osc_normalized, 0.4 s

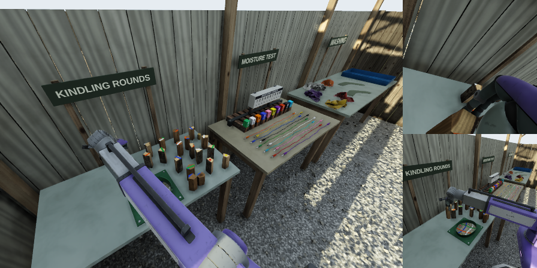R 751 -116 266, 0 0 -100, 66 -76 0, 37, tips 15 16 122, 24 66 123, 6 69 123, -8 29 65, -16 31 57. Base. Head -52 37. Camera 10 103 893, 49 -62 -61, -78 -62 0

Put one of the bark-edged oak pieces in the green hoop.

[-0.387, 0.307, 0.001, 0.003, 0.005, -0.446, 0.52, 0.000, 0.000, 0.000, 0.000, 0.000, 0.000, 0.000, 0.000, 0.000, 0.000, 0.000, 0.000, 0.000, 0.000, 0.000, 0.000, 0.000, 0.000, 0.000, 0.000]
